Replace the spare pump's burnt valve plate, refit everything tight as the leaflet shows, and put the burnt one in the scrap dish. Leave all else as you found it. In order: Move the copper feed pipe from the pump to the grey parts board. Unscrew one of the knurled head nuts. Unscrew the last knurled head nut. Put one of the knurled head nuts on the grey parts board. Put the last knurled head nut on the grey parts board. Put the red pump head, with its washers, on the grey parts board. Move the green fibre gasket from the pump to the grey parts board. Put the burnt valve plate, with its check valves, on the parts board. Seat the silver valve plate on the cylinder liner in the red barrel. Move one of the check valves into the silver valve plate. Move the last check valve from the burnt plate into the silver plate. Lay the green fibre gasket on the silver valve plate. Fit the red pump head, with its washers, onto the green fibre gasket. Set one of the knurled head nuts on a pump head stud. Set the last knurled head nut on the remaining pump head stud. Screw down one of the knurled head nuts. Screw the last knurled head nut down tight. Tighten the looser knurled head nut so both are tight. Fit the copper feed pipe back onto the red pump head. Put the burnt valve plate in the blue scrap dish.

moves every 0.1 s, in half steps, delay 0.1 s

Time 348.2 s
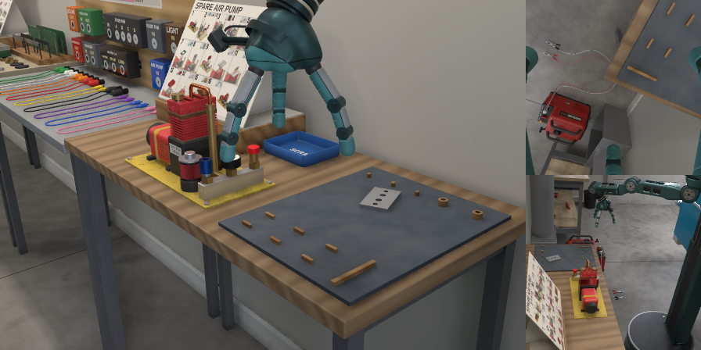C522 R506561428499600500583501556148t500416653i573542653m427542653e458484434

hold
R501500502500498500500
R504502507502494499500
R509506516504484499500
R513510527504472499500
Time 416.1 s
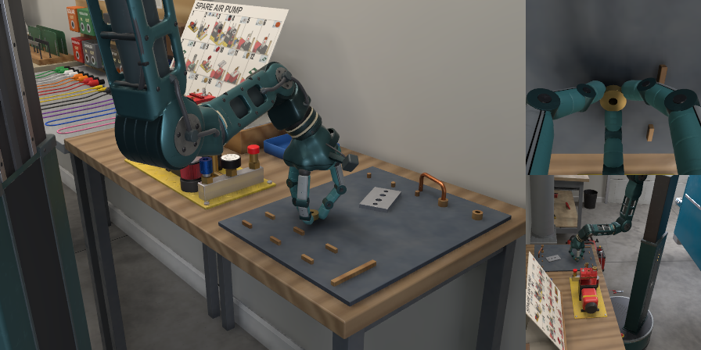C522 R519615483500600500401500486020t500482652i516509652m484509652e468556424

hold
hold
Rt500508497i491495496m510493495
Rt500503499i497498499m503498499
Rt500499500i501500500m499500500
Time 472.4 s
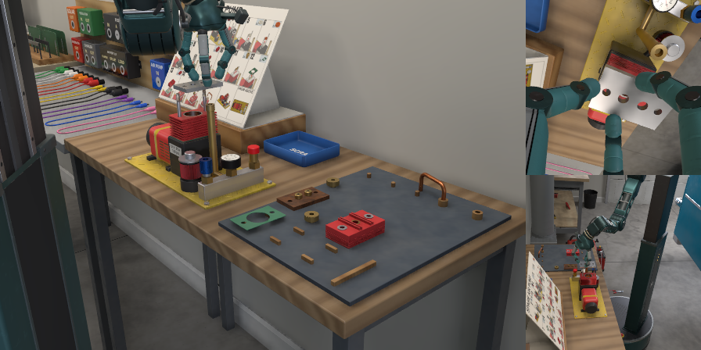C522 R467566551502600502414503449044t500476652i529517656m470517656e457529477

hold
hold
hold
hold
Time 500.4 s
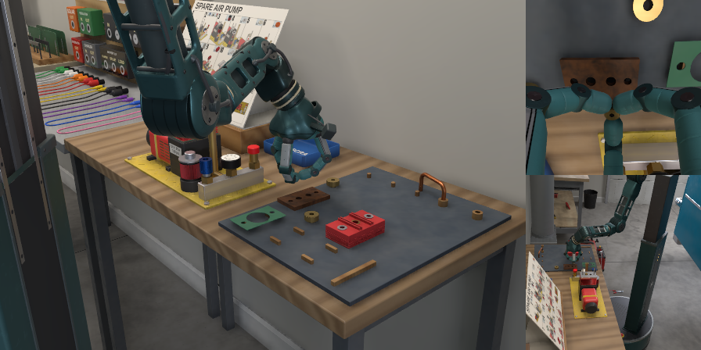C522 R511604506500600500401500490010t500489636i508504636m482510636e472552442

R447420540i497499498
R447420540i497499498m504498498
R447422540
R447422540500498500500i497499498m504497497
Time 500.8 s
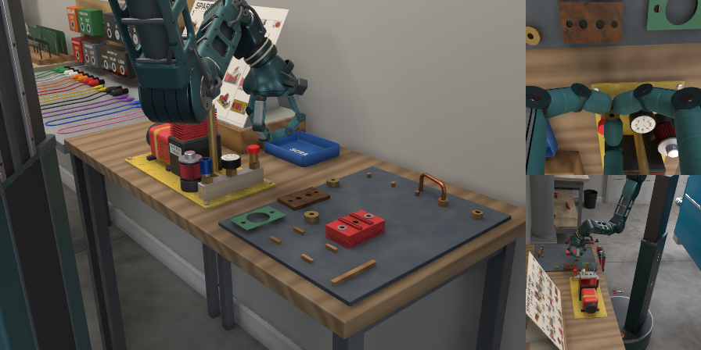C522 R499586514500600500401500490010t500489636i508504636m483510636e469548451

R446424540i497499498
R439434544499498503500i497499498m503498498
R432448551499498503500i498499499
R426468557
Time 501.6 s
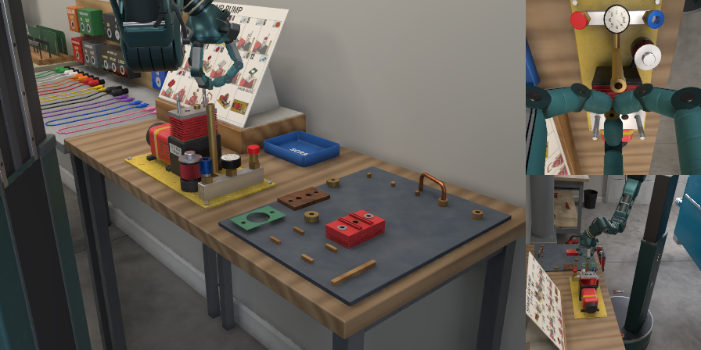C522 R468569538500600500401500487010t500489636i508505636m483510635e457533473

R434508550i497499498
R459520530
R485528511i496499497m504498498
R500534500i497499498m503498498
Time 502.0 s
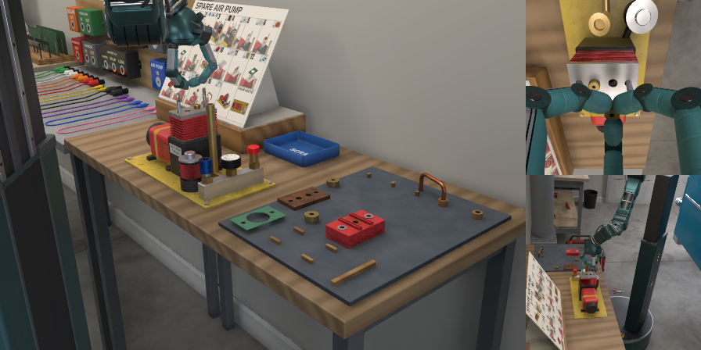C522 R459573545500600499401500487010t500489636i508504636m483510635e452527479

R502534499i498499499m502498499
R502534499
R500532500
R500520500
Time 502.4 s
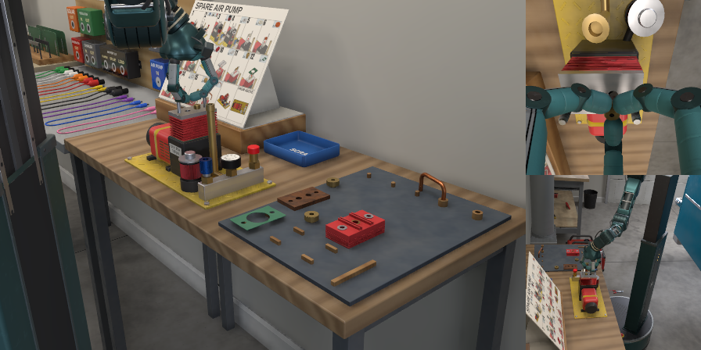C522 R459581545500600500401500487010t500489636i508504636m482510636e452528478

hold
hold
hold
hold
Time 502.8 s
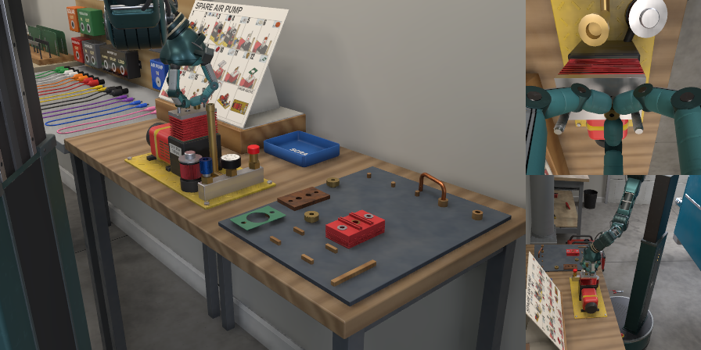C522 R459582545500600500401500487010t500489636i508504636m482510636e452528478

R500504500
R500508500
R499508498
R499506498m503498498
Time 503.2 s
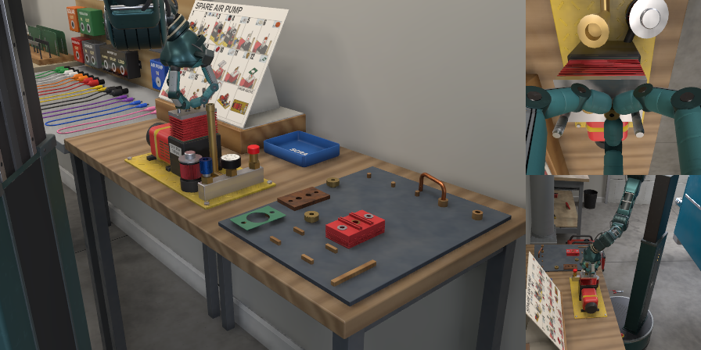C522 R459583545500600500401500486010t500489636i508504636m482510636e452528477

R500506500
R500506500
hold
hold
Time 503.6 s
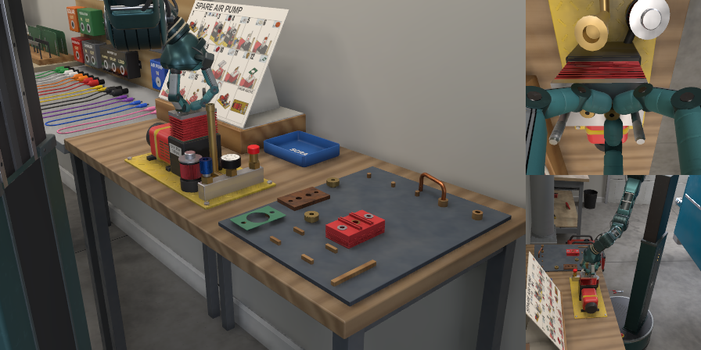C522 R459584545500600500401500487010t500489636i508504636m483510636e452528477

hold
R499502498
hold
R500502500
R500504500
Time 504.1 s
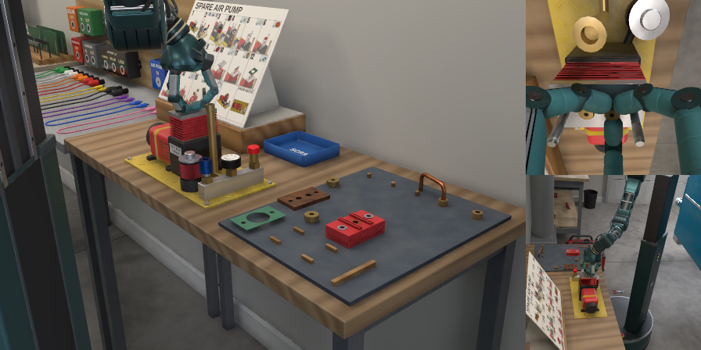C522 R459585545500600500401500486010t500489636i508504636m483510636e452529477

hold
hold
hold
Rt499500500i499500499m501499499
Ri499500500m501500500
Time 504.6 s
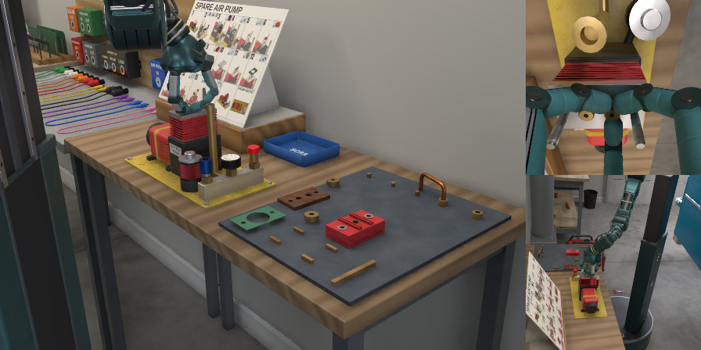C522 R459585545500600500401500486010t500489636i508504636m482510636e452529477

Rt500499500i501501500m499500500
Rt500498500i502501500m499501500
Rt500497500i503502500m498501500
Rt500497500i503502500m497501500
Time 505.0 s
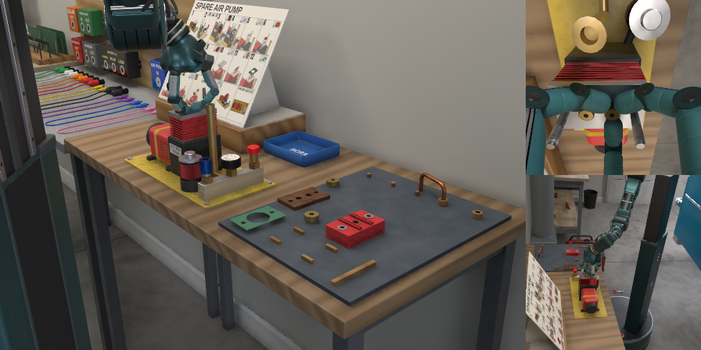C522 R459585545500600500401500486014t500487636i509505636m481511636e452529477

Rt500490500i511506500m493504500
Rt500485501i515509501m488507507
Rt500487501
Rt500492501m491505508
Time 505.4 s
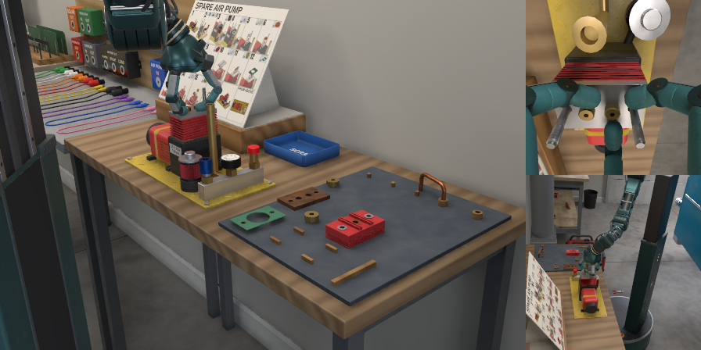C522 R459584545500600500401500487038t500473637i522513637m475515638e452529477

Rt500497500m490506507
Rm489506506
Rm489507506
Rm488507506
R498510501497498499500m487507506
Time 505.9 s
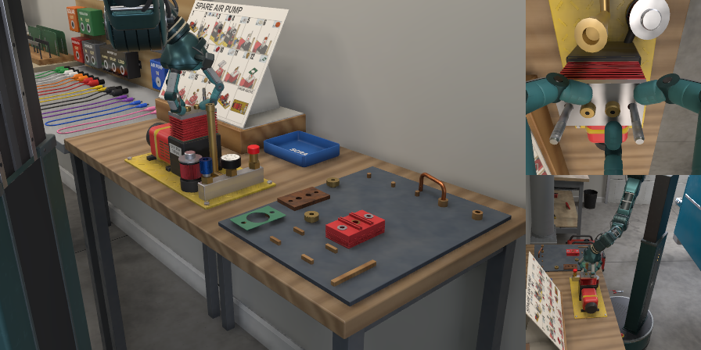C522 R459584545499600501401500487044t500470637i525515637m472516641e452529477

Rm487508506
Rm486508506
Rm486508506
Rm486508506
R497508499m486508505
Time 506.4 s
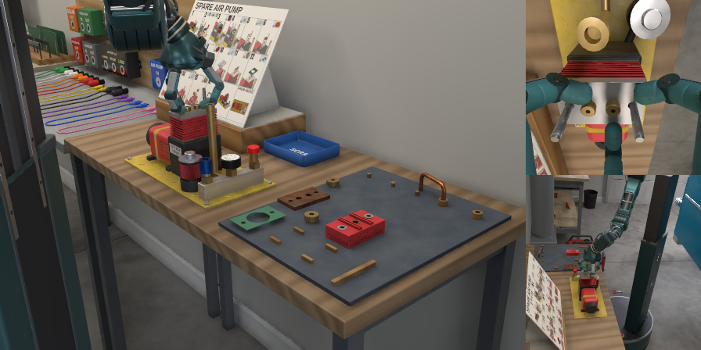C522 R459583545500600501401500486046t500470637i525515637m470518642e452529477

R497502499m486508505
R500496500m492504502
R501482502m508495495
R501472497m513493492
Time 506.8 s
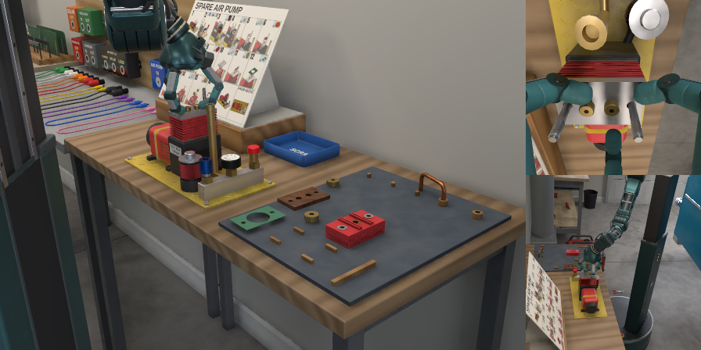C522 R459583545500600500401500486055t500470637i525515637m458524647e452529477

R501460497m512493491
R499466498t500500501m508496494
R498484501m505497497
Rt500500501
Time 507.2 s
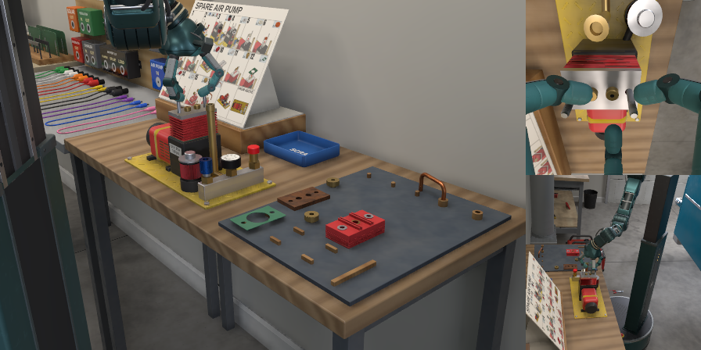C522 R459576544500600500401500486045t500470637i525515637m472516637e452528478

Rt500500499
hold
R502490499t500497501i504502502m497502502
R502472499t500493507i508505508m493504508
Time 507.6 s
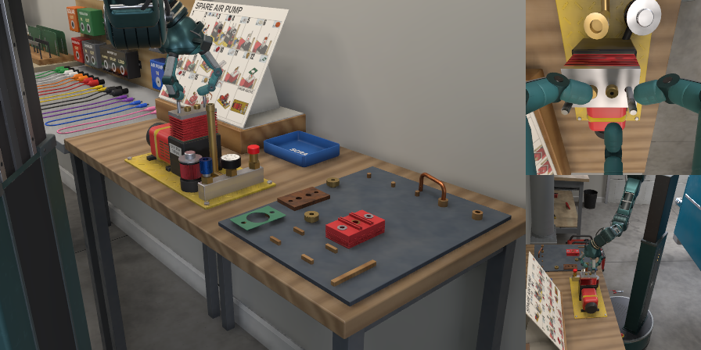C522 R459576545500600500401500486043t500470637i525515637m473515637e452528478

R501460497t500493507
R505458494
R524470478
R553488454
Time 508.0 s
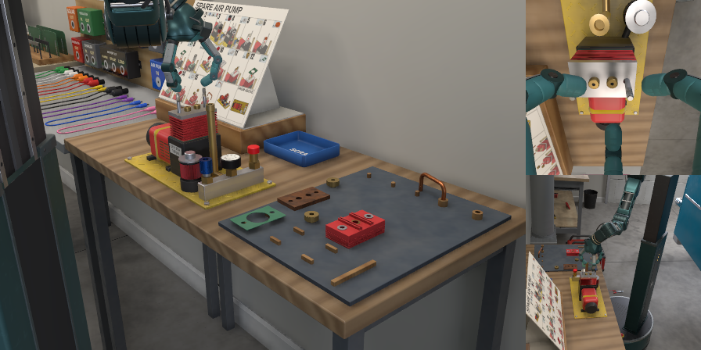C522 R459569544500600500401500486059t500463644i533519644m467519644e452527478

R570502436
R575504430
R572508429t500499501
R568514430
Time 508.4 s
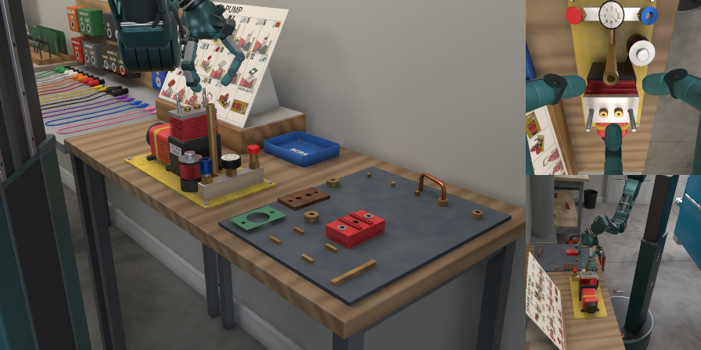C522 R475567530500600500401500486060t500463644i534519645m466519645e461539466

R561524428
R551536427
R539550425
R531558425
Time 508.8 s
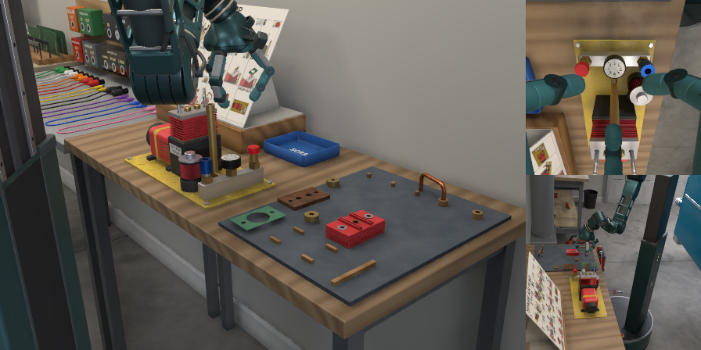C522 R487574514500600500401500486061t500462645i534519645m466519645e465548451

R525562427
R521564428
R521566428
R523564428
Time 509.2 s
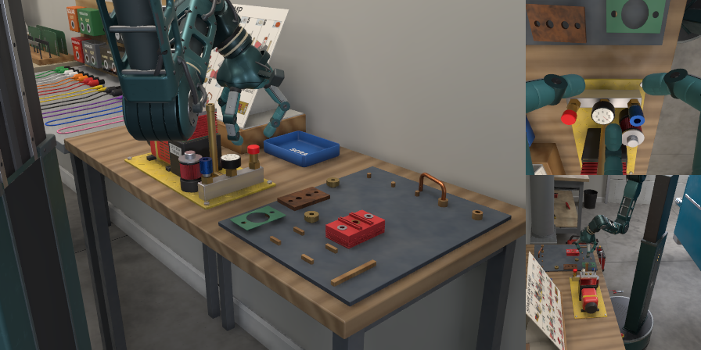C522 R492588498500600500401500486061t500462645i534519645m466519645e465555432

R523564428
R523564428
R518550444
R506524473
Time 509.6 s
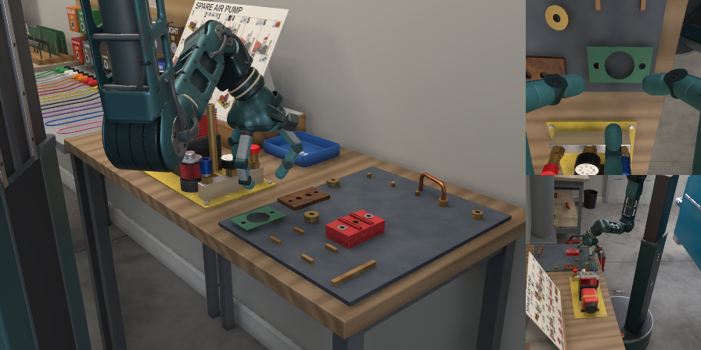C522 R497601482499600500401499486061t500462645i534519645m466519645e463557416

hold
hold
R501500502500502500500
hold
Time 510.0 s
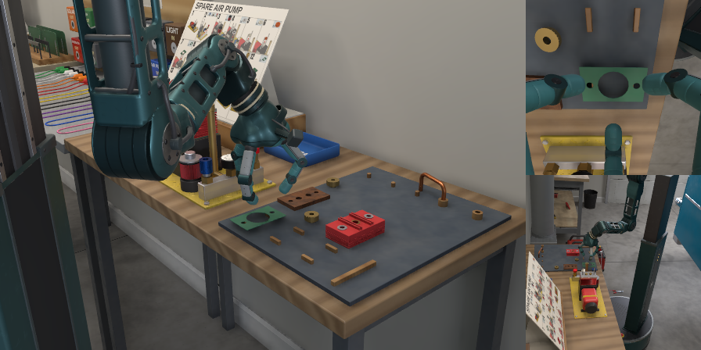C522 R497603481500600500401500486061t500462645i534519645m466519645e462557416

Rt500500507i495497504m492505504
hold
Rt500500506i497498505m492505504
Ri502501504m492504503
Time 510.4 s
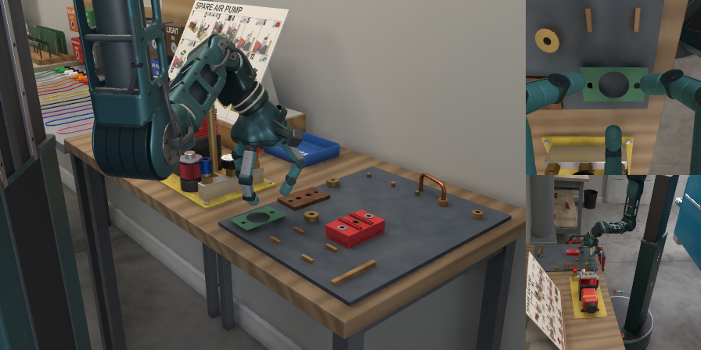C522 R498603480500600500401500487063t500461651i530517648m460523648e462557416

Ri504502503m493504503
Rm493504503
Ri501501501
hold
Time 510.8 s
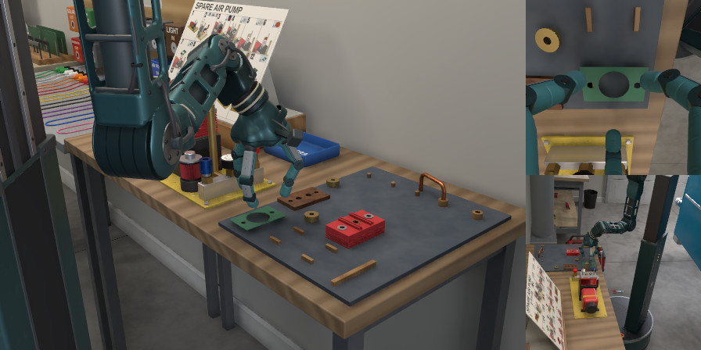C522 R498603481500600500401500487073t500461653i533519652m451528652e462557416

hold
hold
R500518500
R500536500
R499538498
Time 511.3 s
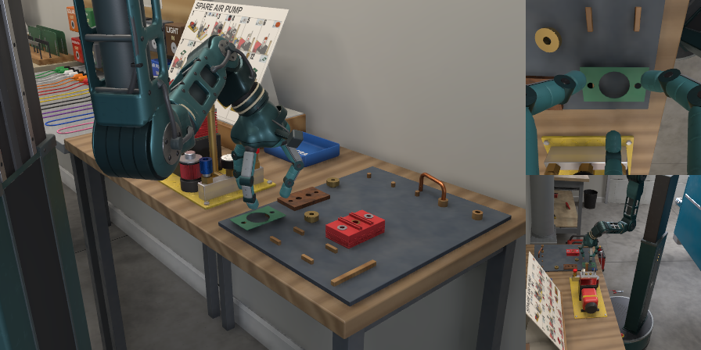C522 R498606481500600500401500487074t500461653i534519652m450529653e462557415

R499530498
R500522500
R500516500
R500512500
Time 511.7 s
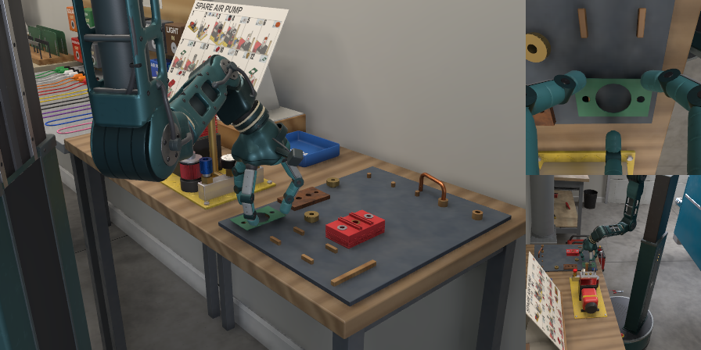C522 R497612480500600500401500487074t500461653i534519652m450529653e462557415

R500512500
hold
hold
hold
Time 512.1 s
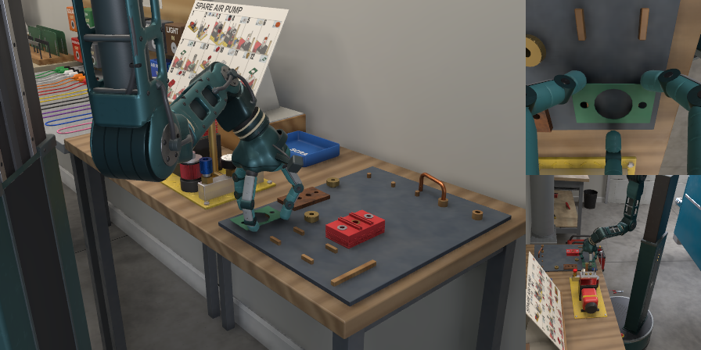C522 R497614480500600500401500487074t500461653i534519652m450529653e462557415

Rm507496500
hold
Rm507496500
Rm507496500
Rm506496500
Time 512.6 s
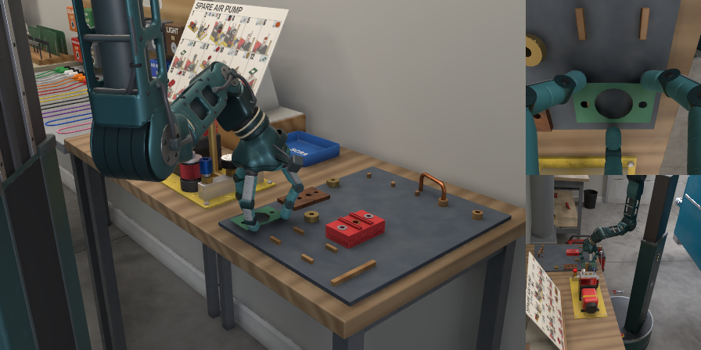C522 R497614481500600500401500487068t500461653i534519652m457525653e462557415

Rm506497500
Rm505497500
Rm505497500
Rm505497500
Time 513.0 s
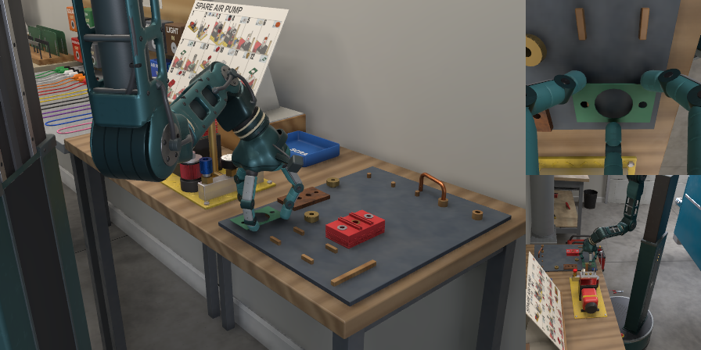C522 R497614481500600500401500486063t500461653i534519652m463521653e462557415

Rm505497500
Rm505497500
hold
Rt500500499
R500500500
R500496500
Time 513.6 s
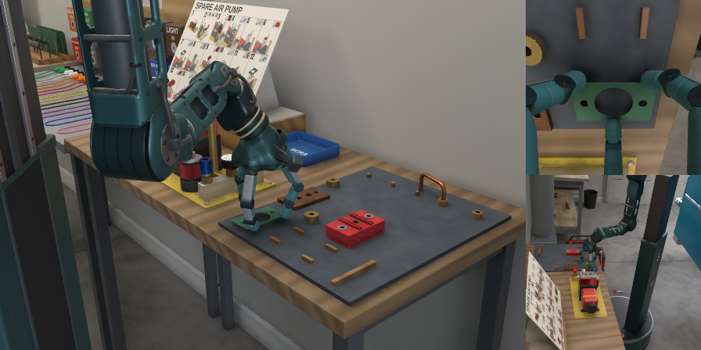C522 R497614481500600500401500486061t500461652i534519653m466520653e462557415

R500494500
R500494500
R500492500t500500501i499499500
R500490500
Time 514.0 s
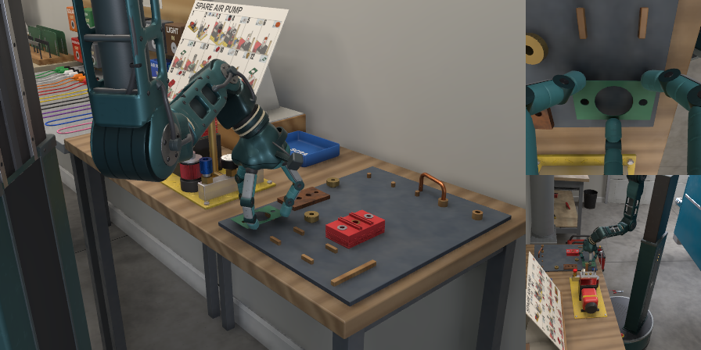C522 R497612481500600500401500487061t500461652i534520653m467519653e462557415

R500486500
R500482500
R500480500
R500484500
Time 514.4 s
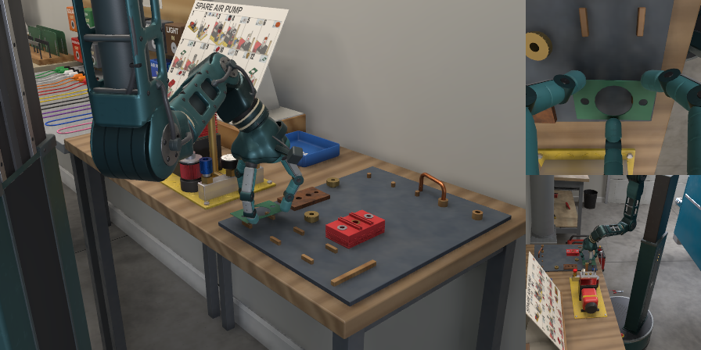C522 R497609480500600500401500487061t500461653i534520653m467519653e462557415

R500490500
hold
hold
hold
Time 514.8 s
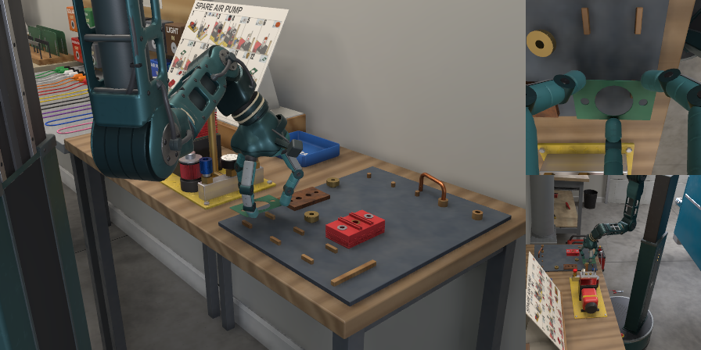C522 R497607480500600500401500487061t500461653i534520653m467519653e462557415

R499476509
R496450520
R489436543
R482432564
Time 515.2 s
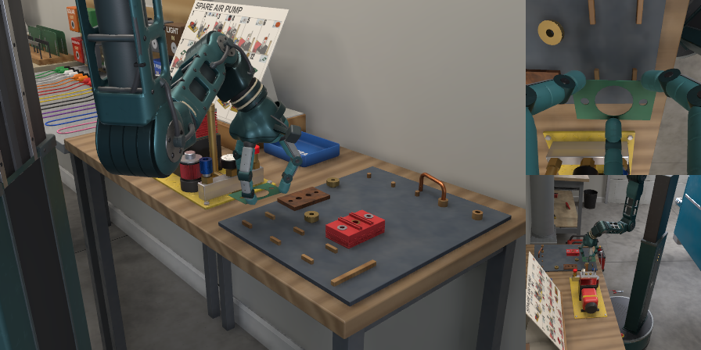C522 R496598485500600500401500487061t500461653i534520653m467519653e464557421

R480430576500500500500
R478432578
R478432578
R480432577
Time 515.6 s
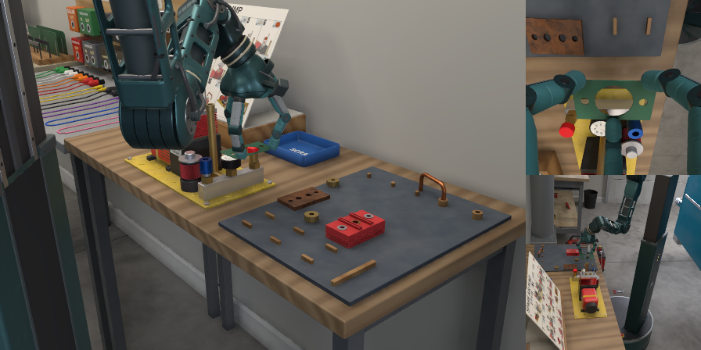C522 R492583502500600500401500487061t500461653i534520653m467519653e466553440

R478434576501498502500
R474436577503498501500
R464446578
R452460580
